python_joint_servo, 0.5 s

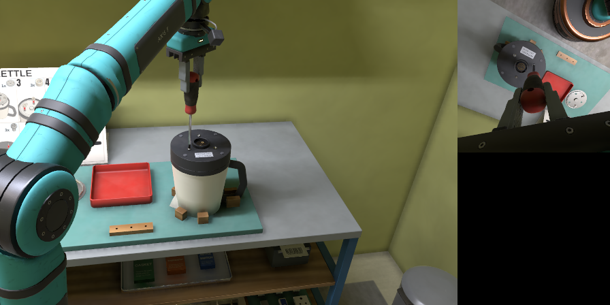R joints 56 0 75 0 105 -73, 376 -474 394, 0 0 -100, -28 96 0, 31. Base. Camera -412 10 811, 67 -51 -54, -57 -82 7
arm.servo_j([0.983, 0.006, 1.302, -0.004, 1.829, -1.272])
arm.gripper.move(0.031)
base.move(0.000, 0.000, 0.000)

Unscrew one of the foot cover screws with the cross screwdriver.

arm.servo_j([0.983, 0.010, 1.300, -0.002, 1.826, -2.419])
arm.gripper.move(0.022)
